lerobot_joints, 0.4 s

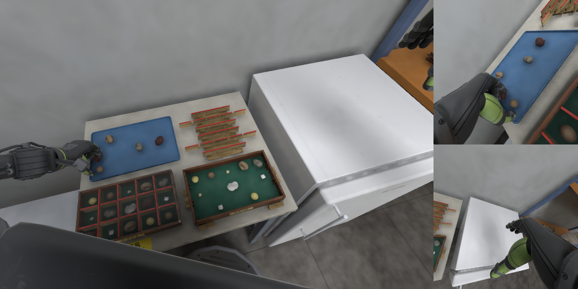R joints 95 58 -60 112 -105 98 -132, 471 -258 443, 0 0 -100, 100 0 0, 96, tips 15 -12 123, 21 106 124, 4 106 125, -13 107 122, -28 104 102. L joints 64 94 -112 110 15 -21 80, 334 476 48, 0 0 -100, -99 -12 0, 30, tips 15 -15 125, 15 -78 126, 7 -44 74, -9 -40 66, -22 -39 59. Torso joints 462. Base. Head 12 56. Camera 91 16 659, 55 11 -83, 20 -98 0
{"right_j1.pos": 94.6, "right_j2.pos": 57.9, "right_j3.pos": -59.5, "right_j4.pos": 111.9, "right_j5.pos": -104.6, "right_j6.pos": 98.1, "right_j7.pos": -131.6, "right_grip.pos": 100, "right_thumb_x.pos": 14.9, "right_thumb_y.pos": -12.0, "right_thumb_z.pos": 123.1, "right_index_x.pos": 21.1, "right_index_y.pos": 105.6, "right_index_z.pos": 124.2, "right_middle_x.pos": 3.9, "right_middle_y.pos": 106.3, "right_middle_z.pos": 125.3, "right_ring_x.pos": -12.6, "right_ring_y.pos": 106.7, "right_ring_z.pos": 121.6, "right_little_x.pos": -28.1, "right_little_y.pos": 104.4, "right_little_z.pos": 102.2, "left_j1.pos": 63.9, "left_j2.pos": 94.2, "left_j3.pos": -111.7, "left_j4.pos": 109.6, "left_j5.pos": 14.8, "left_j6.pos": -20.6, "left_j7.pos": 79.7, "left_grip.pos": 31, "left_thumb_x.pos": 14.9, "left_thumb_y.pos": -15.5, "left_thumb_z.pos": 124.5, "left_index_x.pos": 15.5, "left_index_y.pos": -77.8, "left_index_z.pos": 125.8, "left_middle_x.pos": 6.5, "left_middle_y.pos": -43.5, "left_middle_z.pos": 74.3, "left_ring_x.pos": -9.5, "left_ring_y.pos": -40.0, "left_ring_z.pos": 65.7, "left_little_x.pos": -21.6, "left_little_y.pos": -39.1, "left_little_z.pos": 59.0, "t1.pos": 462.2, "forward.pos": 0.0, "left.pos": 0.0, "turn_left.pos": 0.0, "pan.pos": 11.7, "tilt.pos": 56.1}

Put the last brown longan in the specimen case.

{"right_j1.pos": 94.6, "right_j2.pos": 57.9, "right_j3.pos": -59.5, "right_j4.pos": 111.9, "right_j5.pos": -104.6, "right_j6.pos": 98.1, "right_j7.pos": -131.5, "right_grip.pos": 100, "right_thumb_x.pos": 14.9, "right_thumb_y.pos": -12.0, "right_thumb_z.pos": 123.1, "right_index_x.pos": 21.1, "right_index_y.pos": 105.6, "right_index_z.pos": 124.3, "right_middle_x.pos": 3.9, "right_middle_y.pos": 106.3, "right_middle_z.pos": 125.3, "right_ring_x.pos": -12.6, "right_ring_y.pos": 106.7, "right_ring_z.pos": 121.6, "right_little_x.pos": -28.2, "right_little_y.pos": 104.3, "right_little_z.pos": 102.2, "left_j1.pos": 63.8, "left_j2.pos": 94.3, "left_j3.pos": -111.6, "left_j4.pos": 109.5, "left_j5.pos": 14.8, "left_j6.pos": -20.9, "left_j7.pos": 79.5, "left_grip.pos": 31, "left_thumb_x.pos": 15.0, "left_thumb_y.pos": -15.3, "left_thumb_z.pos": 124.4, "left_index_x.pos": 15.5, "left_index_y.pos": -78.0, "left_index_z.pos": 125.9, "left_middle_x.pos": 6.5, "left_middle_y.pos": -43.6, "left_middle_z.pos": 73.7, "left_ring_x.pos": -9.5, "left_ring_y.pos": -39.9, "left_ring_z.pos": 65.7, "left_little_x.pos": -21.4, "left_little_y.pos": -39.1, "left_little_z.pos": 59.0, "t1.pos": 462.2, "forward.pos": 0.1, "left.pos": 0.2, "turn_left.pos": 0.0, "pan.pos": 11.7, "tilt.pos": 56.1}
